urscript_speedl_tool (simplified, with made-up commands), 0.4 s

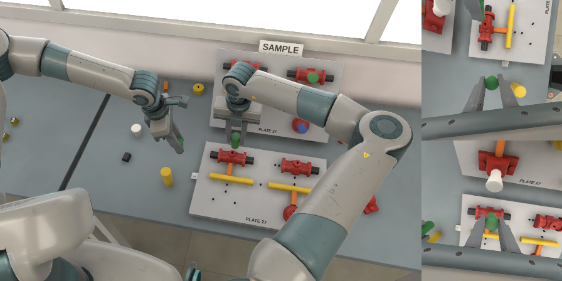R 57 843 579, 0 100 1, 98 1 -19, 30. L -118 841 562, 24 97 1, 5 0 -100, 30. Base. Camera 964, -2 83 56, 100 2 0

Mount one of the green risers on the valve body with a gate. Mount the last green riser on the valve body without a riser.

right: speedl(in_tool([-0.031, 0.242, 0.000, 0.01, 0.00, 0.00]), a=5)
right: rq_move(215)
left: speedl(in_tool([0.205, -0.009, 0.052, -0.07, -0.01, 0.29]), a=5)
left: rq_move(215)
set_base([0.000, 0.000, 0.000])
